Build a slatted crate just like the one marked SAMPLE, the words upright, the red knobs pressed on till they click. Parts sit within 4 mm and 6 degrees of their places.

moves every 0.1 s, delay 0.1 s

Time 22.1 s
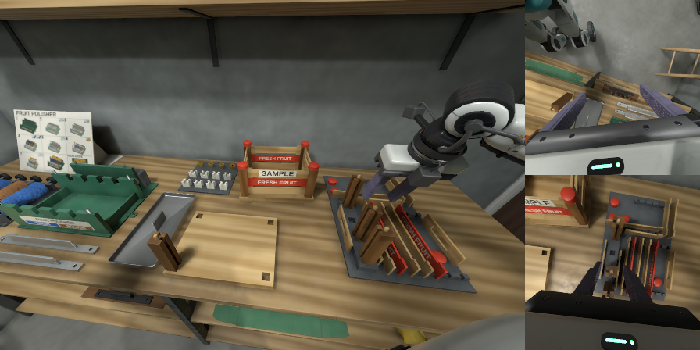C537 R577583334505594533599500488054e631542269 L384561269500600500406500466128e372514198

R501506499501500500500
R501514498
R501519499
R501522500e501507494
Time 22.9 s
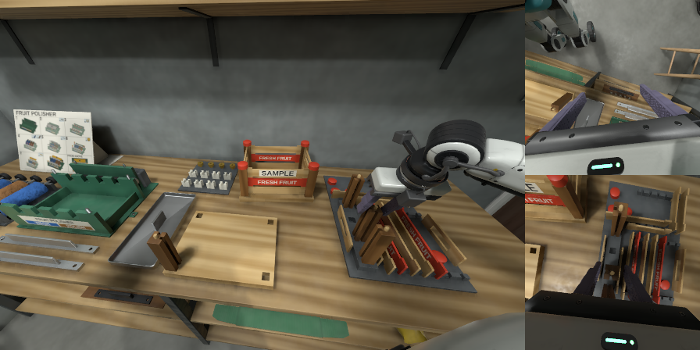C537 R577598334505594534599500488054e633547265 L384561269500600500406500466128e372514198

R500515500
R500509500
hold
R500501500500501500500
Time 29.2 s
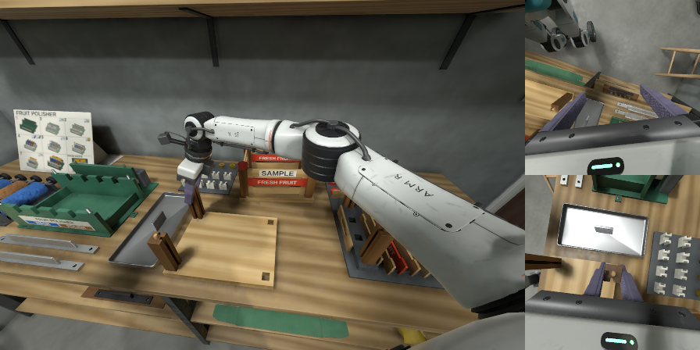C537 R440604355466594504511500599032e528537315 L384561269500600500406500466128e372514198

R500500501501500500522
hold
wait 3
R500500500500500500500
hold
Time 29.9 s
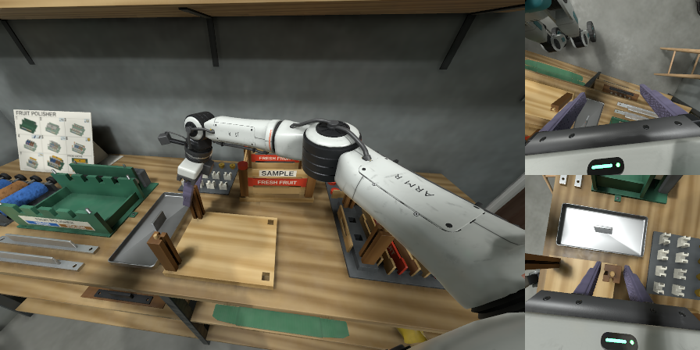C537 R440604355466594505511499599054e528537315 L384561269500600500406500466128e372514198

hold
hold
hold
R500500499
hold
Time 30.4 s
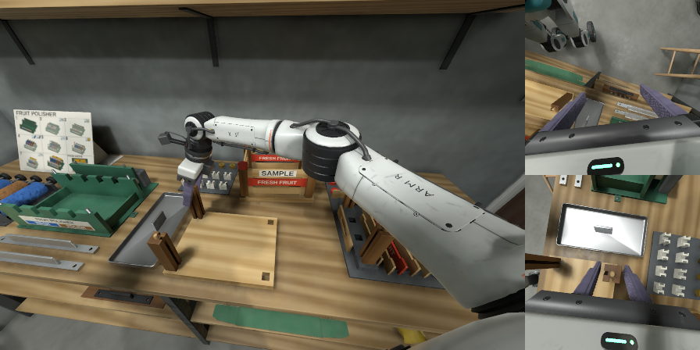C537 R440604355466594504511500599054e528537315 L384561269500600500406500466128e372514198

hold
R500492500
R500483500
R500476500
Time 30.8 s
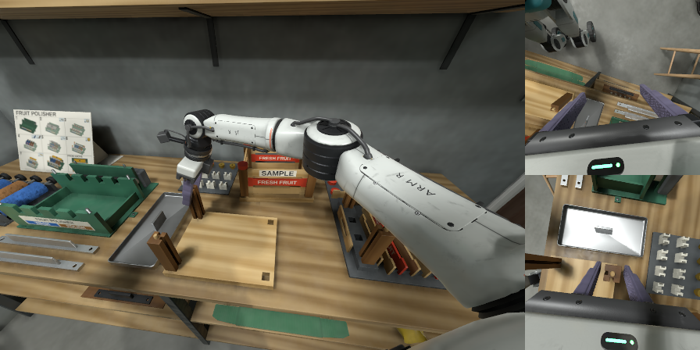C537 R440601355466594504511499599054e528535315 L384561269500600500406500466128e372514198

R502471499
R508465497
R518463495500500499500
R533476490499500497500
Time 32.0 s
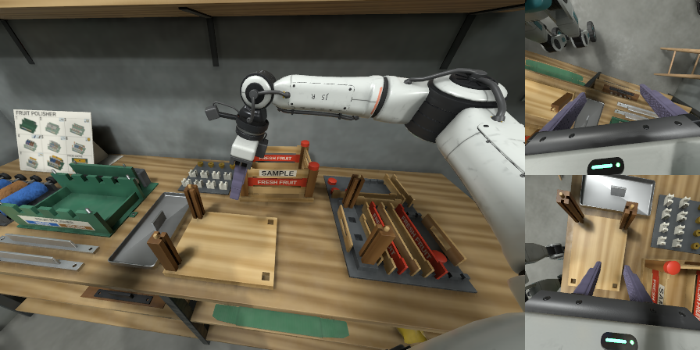C537 R487584341477597503512499599054e575521316 L384561269500600500406500466128e372514198

R551501485499500495500
R551501484498500496500
R551501484498500496500
R552502484499500495500
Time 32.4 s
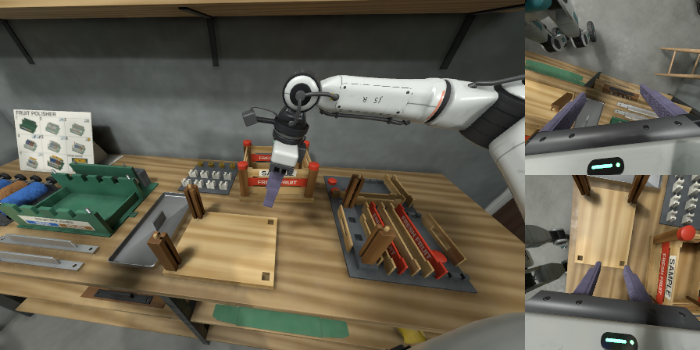C537 R510584334482598503512500599054e594522310 L384561269500600500406500466128e372514198

R551501485499500495500e537503478
R551501485498500495500
R551501485498500495500
R551501485499500495500
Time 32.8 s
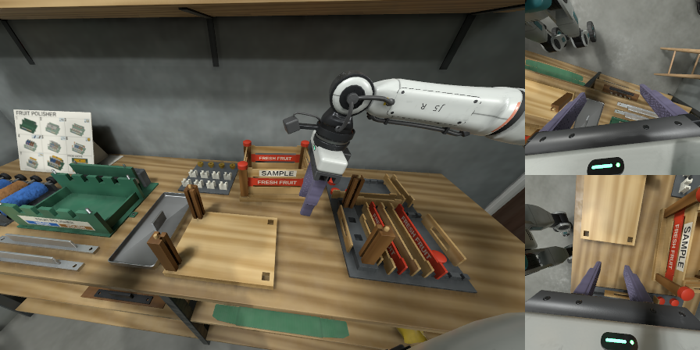C537 R532584327488599502512500599054e610525299 L384561269500600500406500466128e372514198

R551500484499500496500
R551500484499500496500
R551501485499500495500
R549501486499500495500
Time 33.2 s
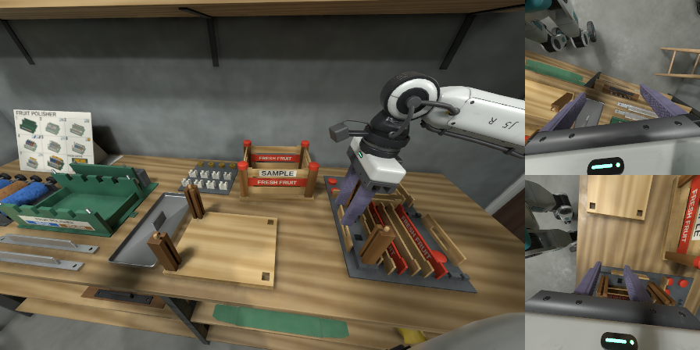C537 R555584320494600502513499599054e624533284 L384561269500600500406500466128e372514198

R545500487499500496500
R538500489499500496500
R530501491
R520501494499500498500
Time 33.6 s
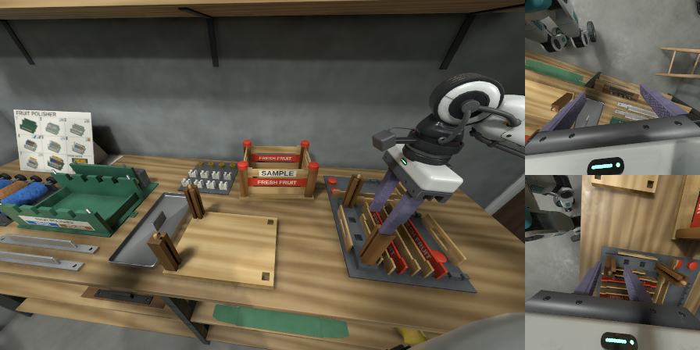C537 R571584315498600501513499599054e630540272 L384561269500600500406500466128e372514198

R512500497499500498500
R506500499
R502500500
hold
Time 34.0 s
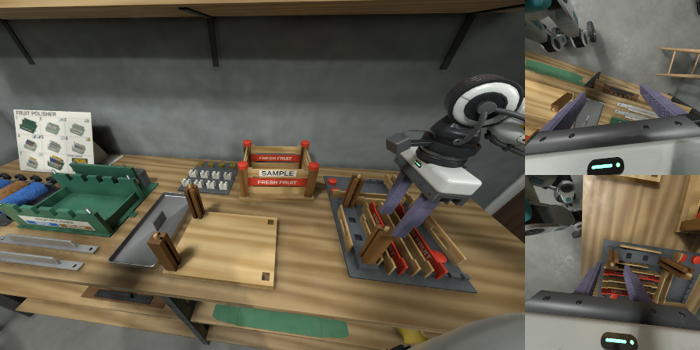C537 R575584314500600500513500599054e631541270 L384561269500600500406500466128e372514198

hold
R500509500
R501518499499500499500
R501524499
R500527500
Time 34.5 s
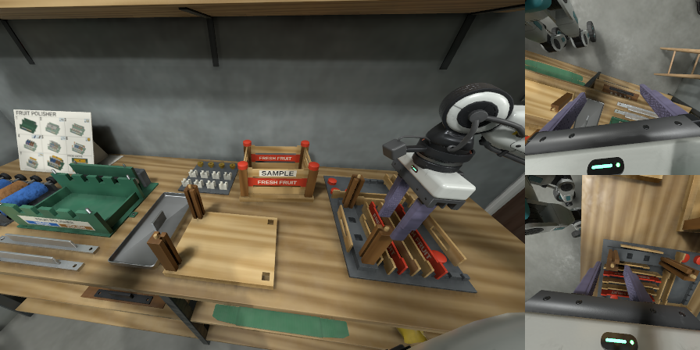C537 R575590314501600499513501599054e632542269 L384561269500600500406500466128e372514198

R500527500
R500525499
R500519500
R500512500
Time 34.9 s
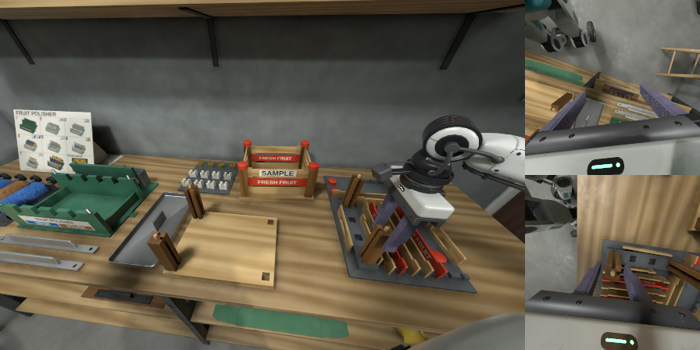C537 R575601313501600499513501599054e632543267 L384561269500600500406500466128e372514198

R500506500
hold
hold
R500499500500500500466
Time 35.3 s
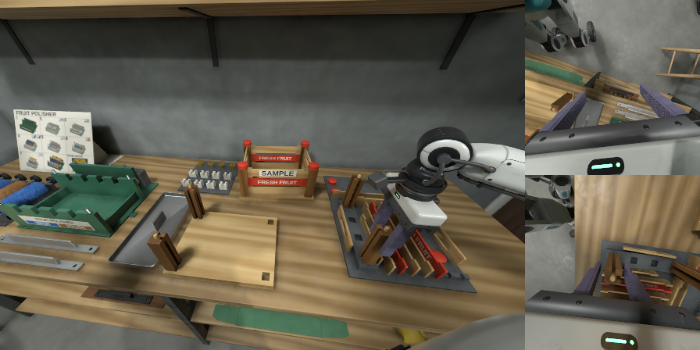C537 R575604314501600499513501599054e632543266 L384561269500600500406500466128e372514198

hold
hold
hold
hold
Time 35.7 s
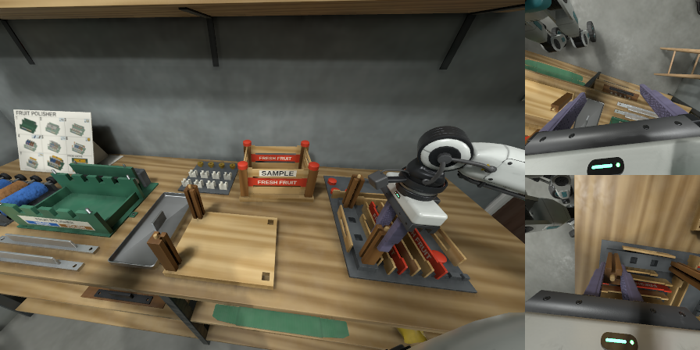C537 R575603314501600500513500599032e632543266 L384561269500600500406500466128e372514198

hold
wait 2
R500493500
R500485500
R500479500
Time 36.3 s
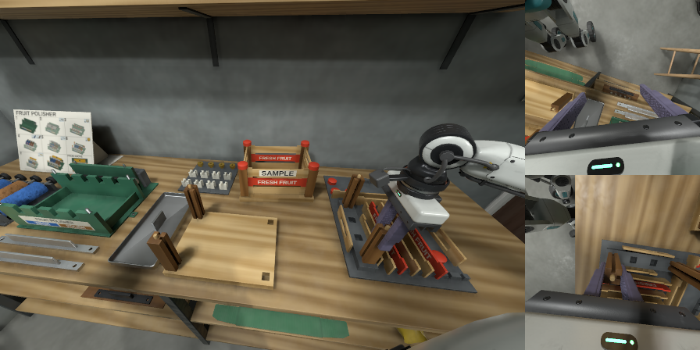C537 R575600314501600499513501599032e632543267 L384561269500600500406500466128e372514198

R499474500
R498465501
R493460501
R477469503
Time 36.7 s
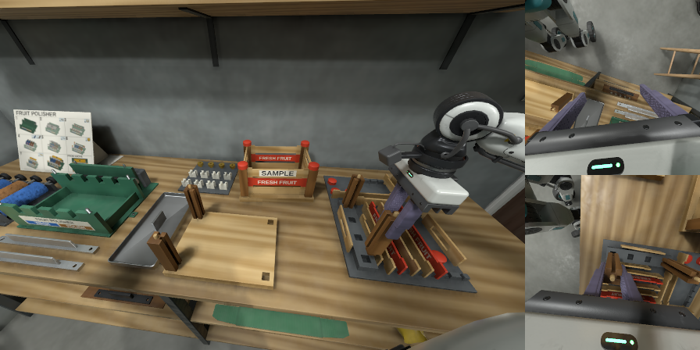C537 R574585314500600499513500599032e631540271 L384561269500600500406500466128e372514198

R459484504e482477536
R450495501e479474537
R448500496
R448502491
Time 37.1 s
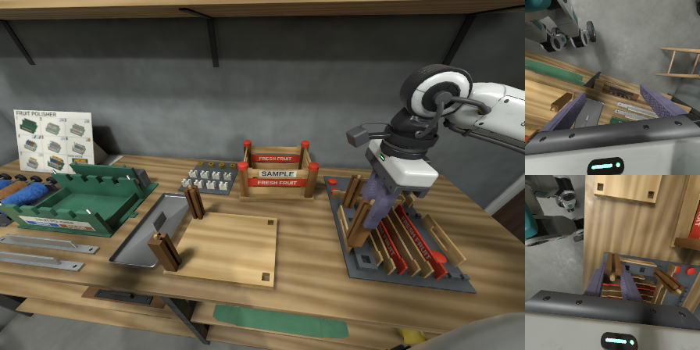C537 R554582314502600499513501599032e621530288 L384561269500600500406500466128e372514198

R448502490
R448503489e464479531
R448502488500499501500e460479529
R448502488e457481527
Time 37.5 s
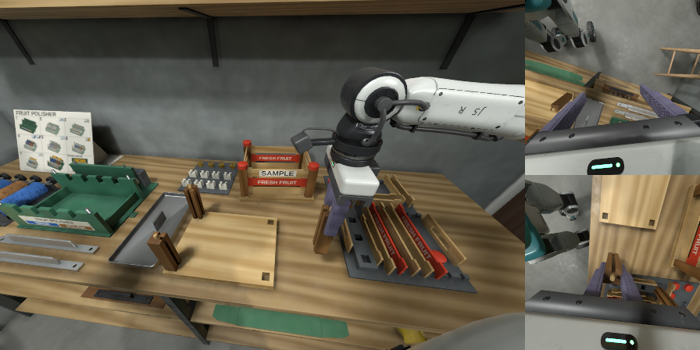C537 R531582309502600499512500599032e604520302 L384561269500600500406500466128e372514198

R448503489
R451508490500500502500
R456513491
R467516493
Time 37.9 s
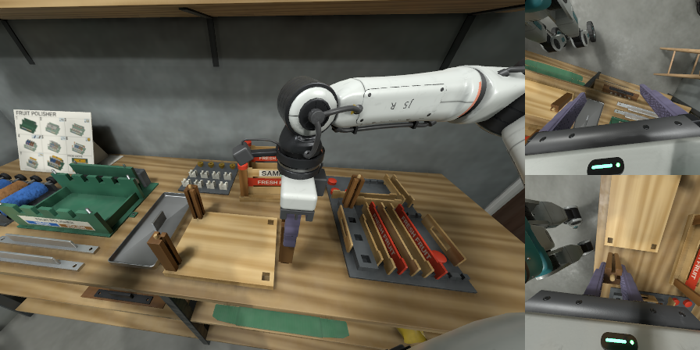C537 R510586304501600500512500599032e584515312 L384561269500600500406500466128e372514198

R477518495
R486516497
R492511498
hold
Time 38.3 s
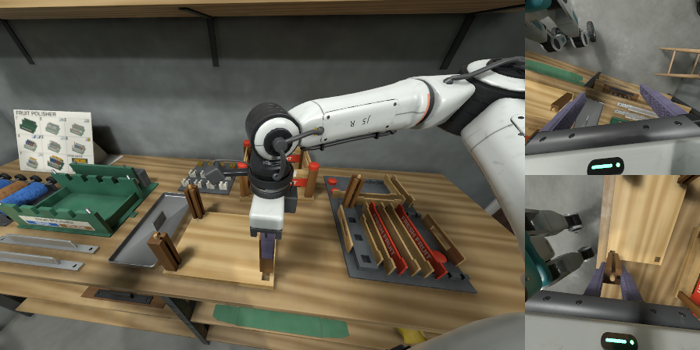C537 R503592303501600500512500599032e576517315 L384561269500600500406500466128e372514198

R499501500
hold
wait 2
R500505500501499500500
R501511499
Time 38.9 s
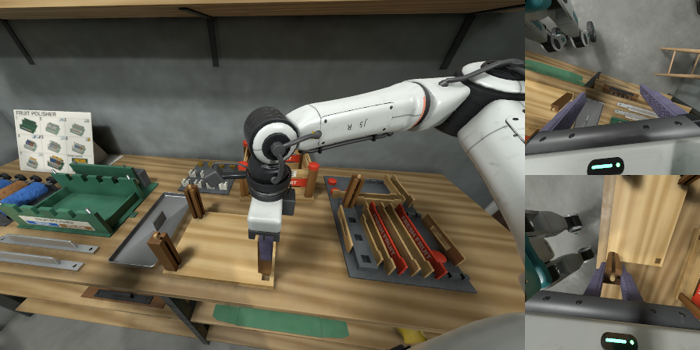C537 R502593303500600500512500599032e576518315 L384561269500600500406500466128e372514198

R501514499e497502501
R501514500
R500512500
R500510499
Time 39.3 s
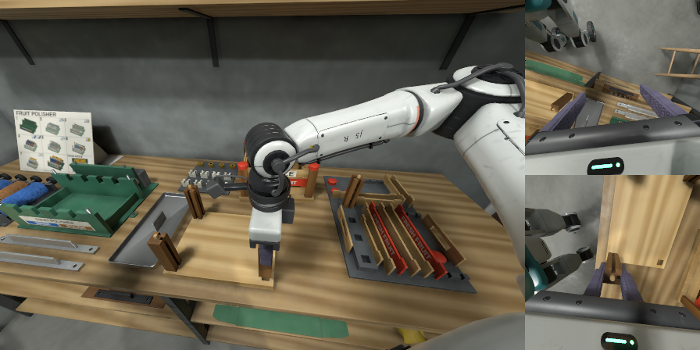C537 R503599303500600500511499599032e575520316 L384561269500600500406500466128e372514198

R500509499
R500510500
R499510500
R499508500501499500500
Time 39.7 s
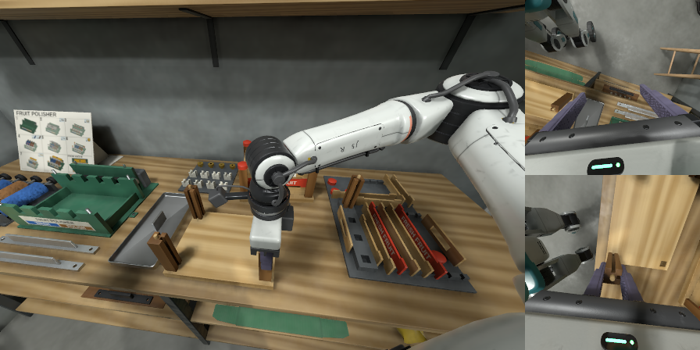C537 R503604302501600500511500599032e574522317 L384561269500600500406500466128e372514198

hold
R500501500500500500500
hold
hold
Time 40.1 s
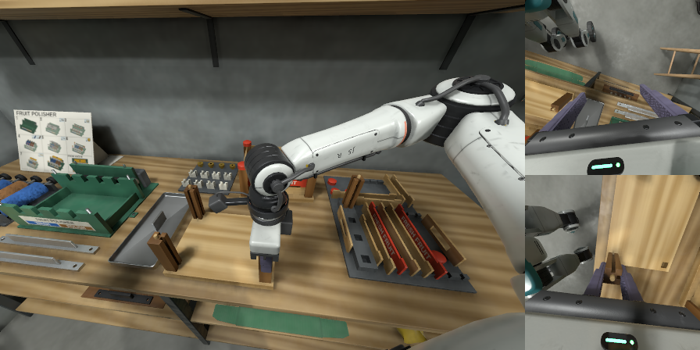C537 R503605302501600501510499599032e574522317 L384561269500600500406500466128e372514198

R500501500500500500522
hold
hold
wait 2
R500500500
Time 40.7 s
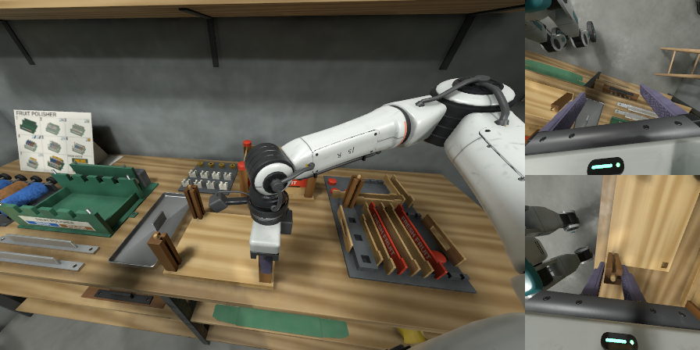C537 R503605302501600501510499599054e574522317 L384561269500600500406500466128e372514198

hold
hold
R500492500
R500483500
R500476500
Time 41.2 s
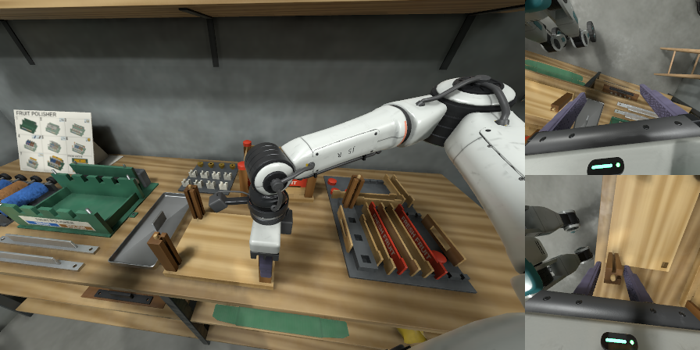C537 R502603302501600501510499599054e575521316 L384561269500600500406500466128e372514198

R501471501
R506465506
R514464511
R525477520e529495489
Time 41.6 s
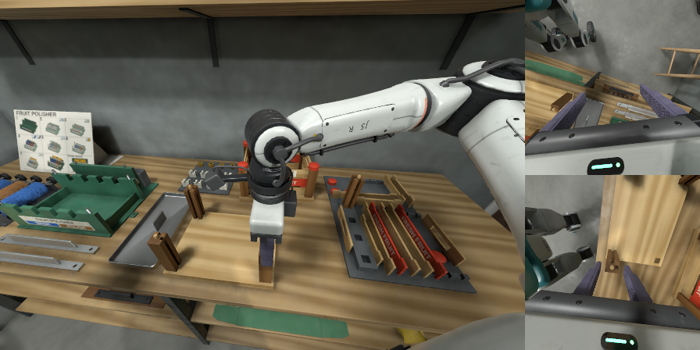C537 R504589304501600501510499599054e580516313 L384561269500600500406500466128e372514198

R535492528e537503487
R540499531
R540500532500501500500
R539500532
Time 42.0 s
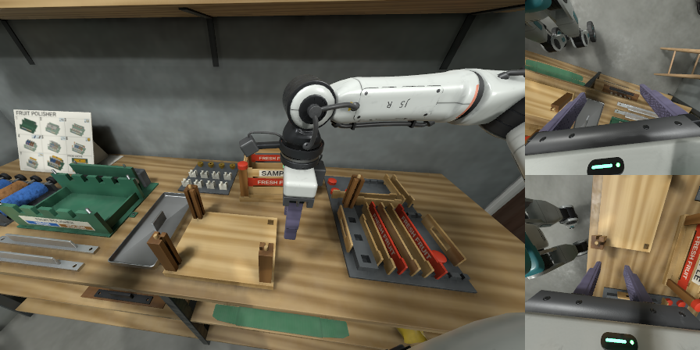C537 R520584316500600501511499599054e596519307 L384561269500600500406500466128e372514198

R540500532
R540500532
R540500532
R540500532
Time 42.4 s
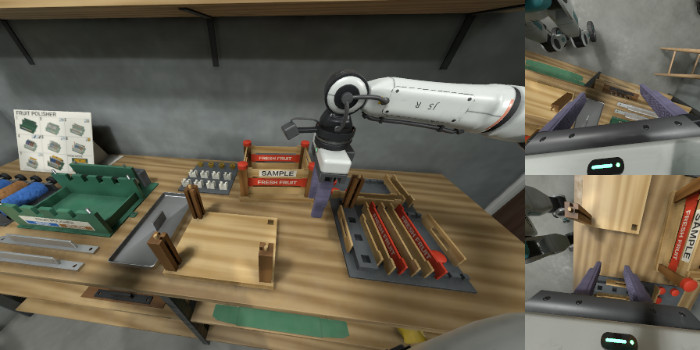C537 R538584331500600500511500599054e608525301 L384561269500600500406500466128e372514198

R539500532e513504489
R539500532500501499500
R539499532
R540499532
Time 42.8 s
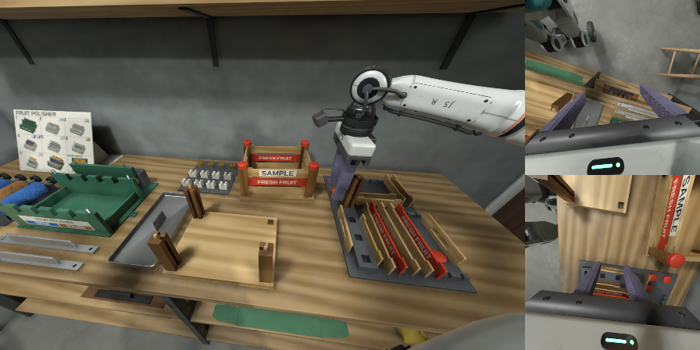C537 R555584345500600500512500599054e613527297 L384561269500600500406500466128e372514198

R539499532501500500500
R537500530
R534500528
R528500523
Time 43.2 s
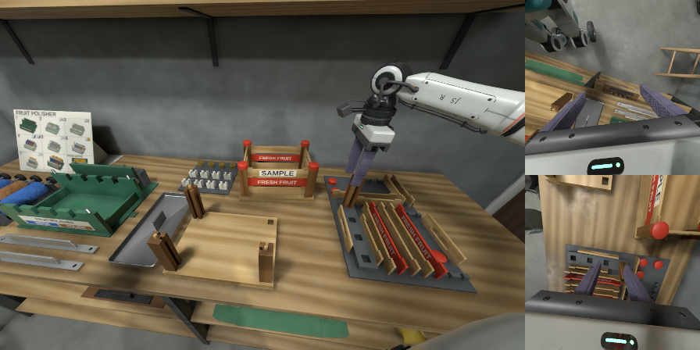C537 R572584358499600500512501599054e613529297 L384561269500600500406500466128e372514198

R522500518501501499500e496496504
R514500512
R508499508
R504500504
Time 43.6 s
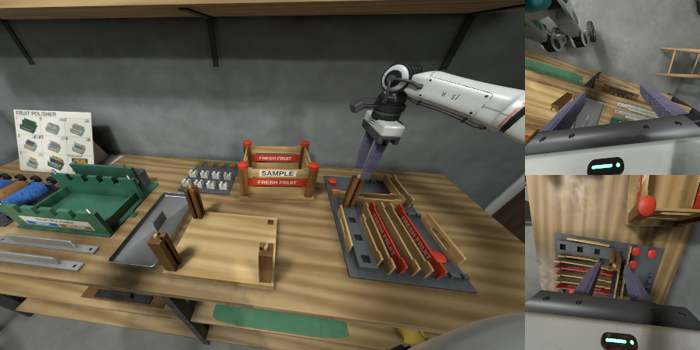C537 R581584365500600500513500599054e612528298 L384561269500600500406500466128e372514198

R501499502500500500500
hold
R499500500
hold
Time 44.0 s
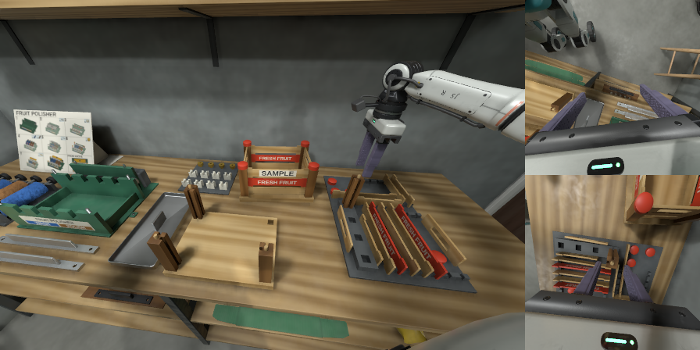C537 R582584366500600500513500599054e612528298 L384561269500600500406500466128e372514198

hold
R499509499
R497518499
R498525500500500499500
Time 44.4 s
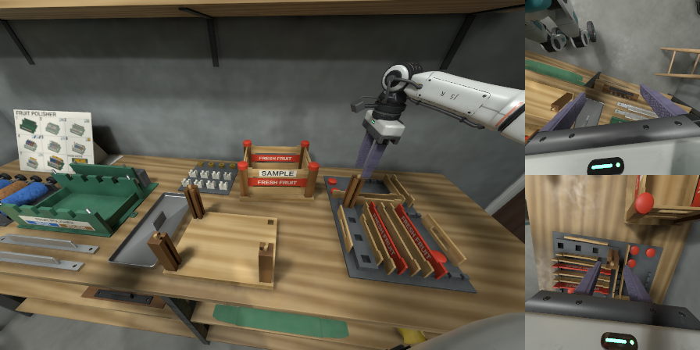C537 R581587366500600500513500599054e612529298 L384561269500600500406500466128e372514198

R499528500
R500528500
R500526500
R500520500
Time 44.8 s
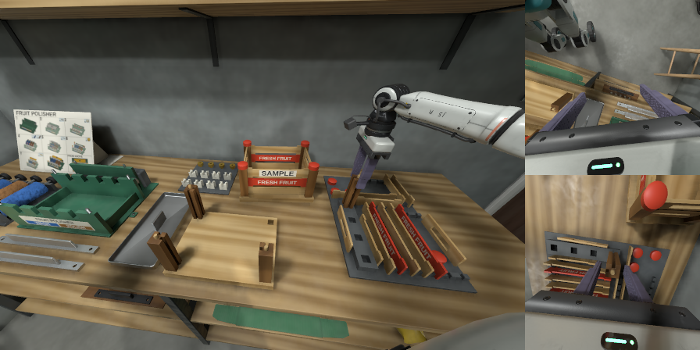C537 R581599366501600500513500599054e613533298 L384561269500600500406500466128e372514198

R500513500
R500506500
hold
hold
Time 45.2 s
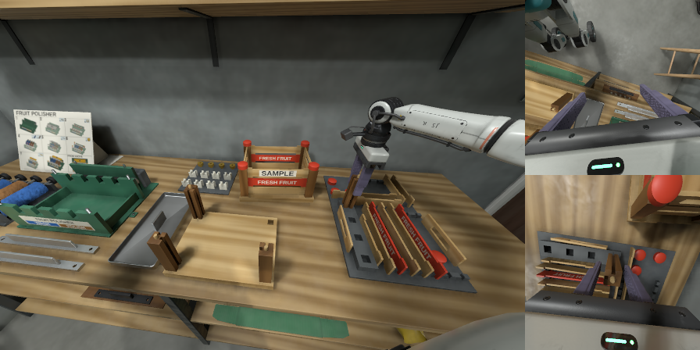C537 R581604366501600500513500599054e613534298 L384561269500600500406500466128e372514198

R500499500500500500466
hold
R500500500
hold
hold
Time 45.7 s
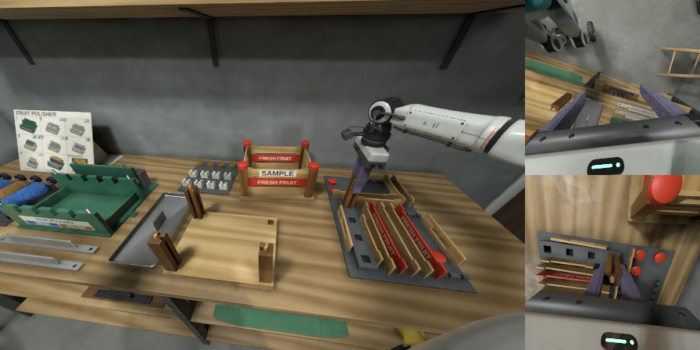C537 R581603366501600500513500599032e613534298 L384561269500600500406500466128e372514198

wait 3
R500492499
R500484499
R500477500
R499473500
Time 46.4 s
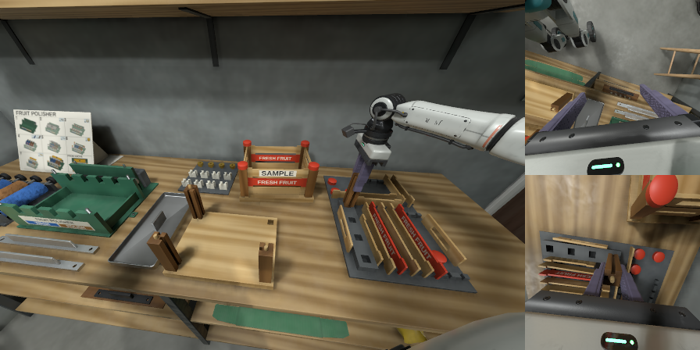C537 R581599365501600500513500599032e613532298 L384561269500600500406500466128e372514198

R491467499e496487501
R481465496
R466474491500499500500
R453487488
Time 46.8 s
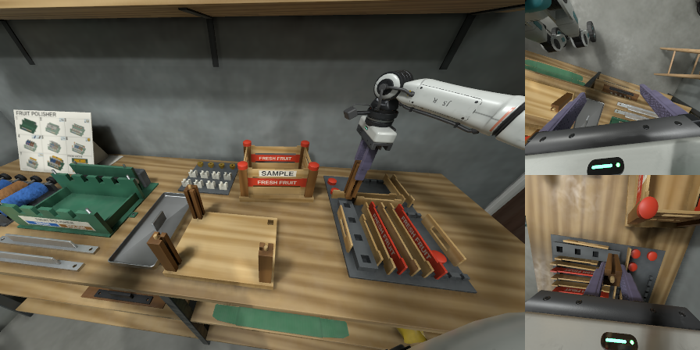C537 R575585364501600500513500599032e610527299 L384561269500600500406500466128e372514198

R448495487
R447498487
R447498487e479491513
R447498487e477490513
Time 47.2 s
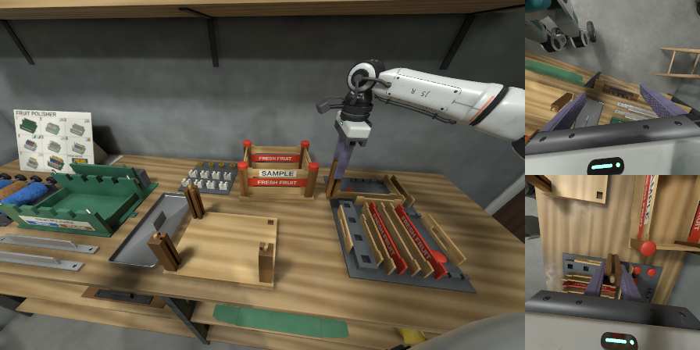C537 R552583358501600500512500599032e602524305 L384561269500600500406500466128e372514198

R447498486e474491514
R447498486
R448498487
R448499487
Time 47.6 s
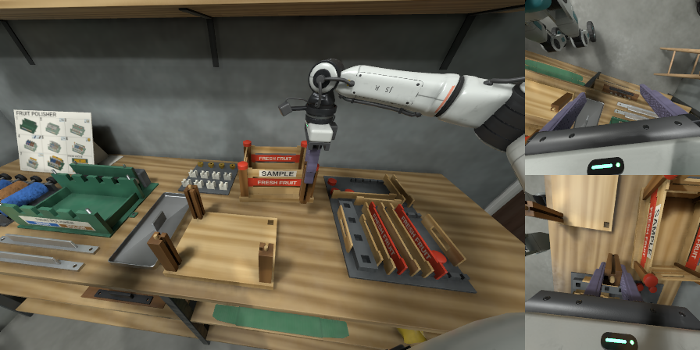C537 R528582352501600500512500599032e588521312 L384561269500600500406500466128e372514198

R450502488
R457508489
R474518493
R491525498e495507503
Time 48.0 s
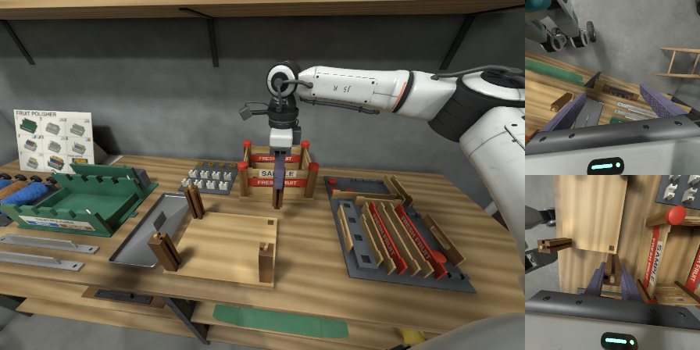C537 R508585347501600500512500599032e576521316 L384561269500600500406500466128e372514198

R499522500500499501500
R501513500
R501505500
hold
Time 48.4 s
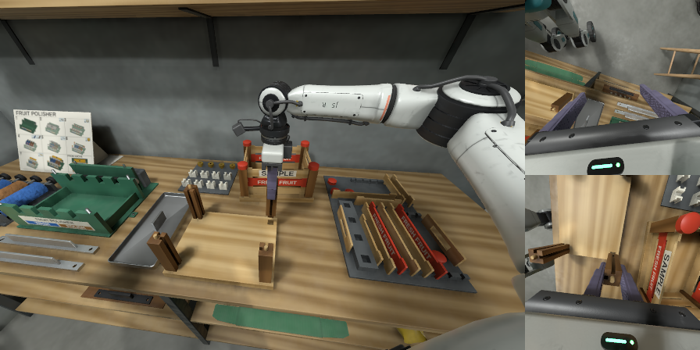C537 R507592347500600500511500599032e576523317 L384561269500600500406500466128e372514198

R500500500
hold
R500500500
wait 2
R500506500
R500511500
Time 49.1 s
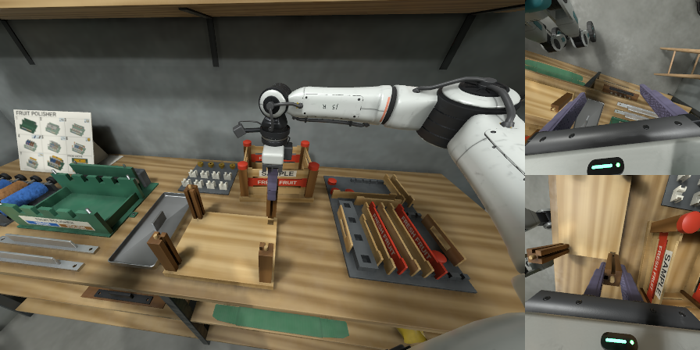C537 R507594347500600500511500599032e576524317 L384561269500600500406500466128e372514198

R500514500
R500514500
R500512500
R500510500
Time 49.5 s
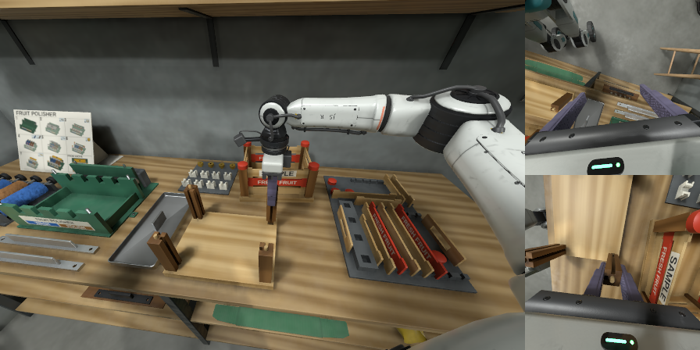C537 R507600347500600500511500599032e576526317 L384561269500600500406500466128e372514198

R500509500
R500510500
R500509500
R500507500
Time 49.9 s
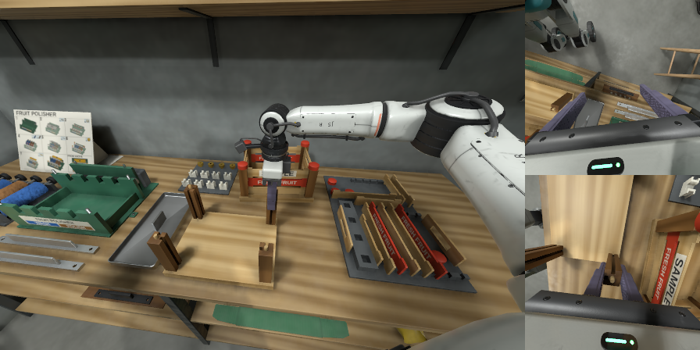C537 R507604347500600500511500599032e576528318 L384561269500600500406500466128e372514198

R500504500
hold
hold
R500501500500500500522
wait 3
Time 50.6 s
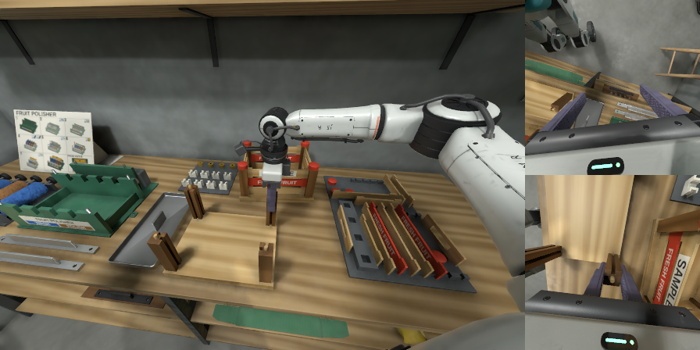C537 R507605347500600500511500599032e576529318 L384561269500600500406500466128e372514198

hold
hold
hold
hold
R500492500
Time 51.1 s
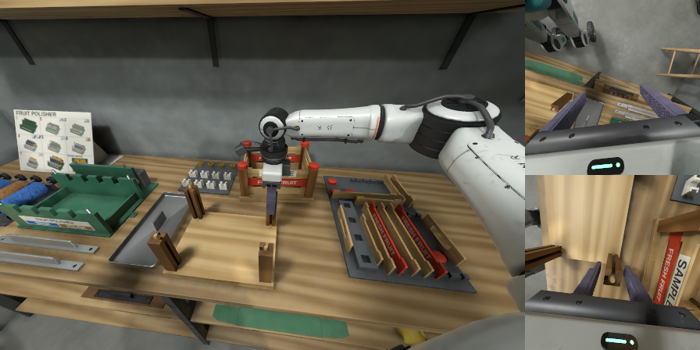C537 R507605347500600500511500599054e576529318 L384561269500600500406500466128e372514198

R500483500
R500476500
R502471501500500500465
R508465503
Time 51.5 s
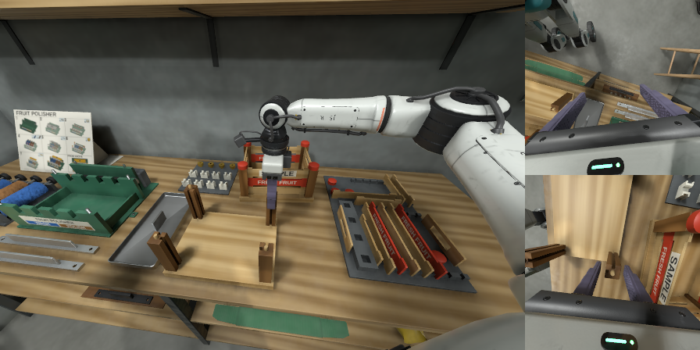C537 R507595347500600500511500599054e576525317 L384561269500600500406500466128e372514198

R517465506e511484493
R530479511
R542496515
R548504517
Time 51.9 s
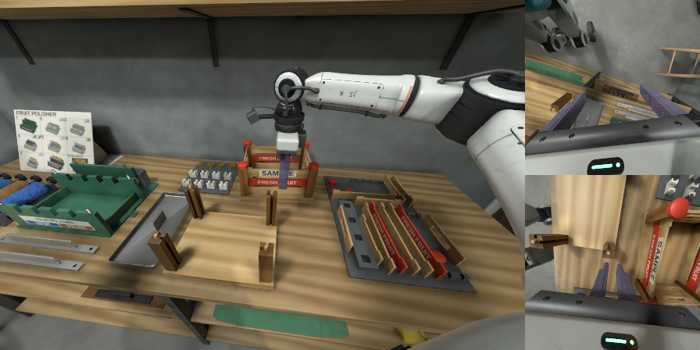C537 R520586352500600500511500599019e585522314 L384561269500600500406500466128e372514198

R548505517
R548505517
R548505517
R548506517e520503489
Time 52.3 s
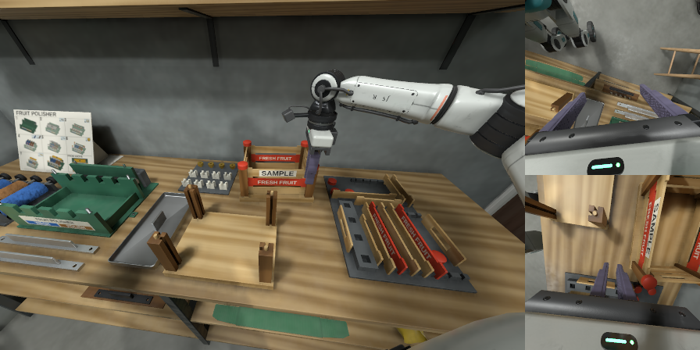C537 R542588359500600500511500599019e597526309 L384561269500600500406500466128e372514198

R547508516
R545512516
R544518516500500500500
R543522516
